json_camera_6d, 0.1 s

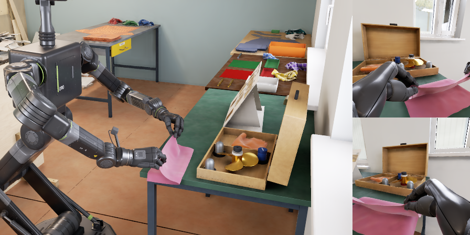R -60 163 1492, 48 39 78, 87 -30 -39, 0, tips 19 44 125, 26 54 126, 8 50 126, -10 43 56, -22 42 51. L -5 79 1710, 9 87 -49, -88 30 38, 0, tips 18 -42 125, 25 -53 126, 7 -47 124, -10 -43 56, -22 -42 51. Base. Camera 1556, 2 -93 -36
{"right": {"position": [-0.060, 0.163, 1.492], "rotation": [-0.086, -0.870, 0.486, 0.870, -0.303, -0.388], "gripper": 0.000, "thumb": [0.019, 0.044, 0.125], "index": [0.026, 0.054, 0.126], "middle": [0.008, 0.050, 0.126], "ring": [-0.010, 0.043, 0.056], "little": [-0.022, 0.042, 0.051]}, "left": {"position": [-0.005, 0.079, 1.710], "rotation": [-0.475, -0.393, -0.787, -0.875, 0.303, 0.377], "gripper": 0.000, "thumb": [0.018, -0.042, 0.125], "index": [0.025, -0.053, 0.126], "middle": [0.007, -0.047, 0.124], "ring": [-0.010, -0.043, 0.056], "little": [-0.022, -0.042, 0.051]}, "base": [0.000, 0.000, 0.000]}

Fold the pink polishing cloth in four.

{"right": {"position": [-0.060, 0.163, 1.492], "rotation": [-0.086, -0.871, 0.484, 0.871, -0.302, -0.388], "gripper": 0.000, "thumb": [0.018, 0.069, 0.116], "index": [0.021, 0.040, 0.121], "middle": [0.006, 0.040, 0.120], "ring": [-0.011, 0.043, 0.056], "little": [-0.022, 0.042, 0.051]}, "left": {"position": [-0.005, 0.079, 1.710], "rotation": [-0.478, -0.389, -0.787, -0.873, 0.306, 0.379], "gripper": 0.000, "thumb": [0.017, -0.064, 0.115], "index": [0.021, -0.041, 0.121], "middle": [0.005, -0.039, 0.119], "ring": [-0.010, -0.044, 0.055], "little": [-0.021, -0.041, 0.051]}, "base": [0.000, 0.000, 0.000]}
